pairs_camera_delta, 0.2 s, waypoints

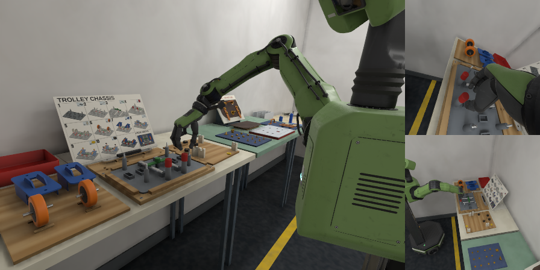R -63 40 824, -6 97 22, -87 6 -49, 30, tips 15 24 125, 24 69 125, 6 69 125, -10 42 57. Base. Camera 383, 6 -96 -26

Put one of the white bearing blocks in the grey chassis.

position x=+17 y=-21 z=+36 rotation rx=-4.0 ry=-4.6 rz=-0.5 grip=+6 thumb thumb_x=+0 thumb_y=-4 thumb_z=+0 index index_x=+0 index_y=+2 index_z=+0 middle middle_x=+0 middle_y=+3 middle_z=+0 ring ring_x=+0 ring_y=-1 ring_z=+6
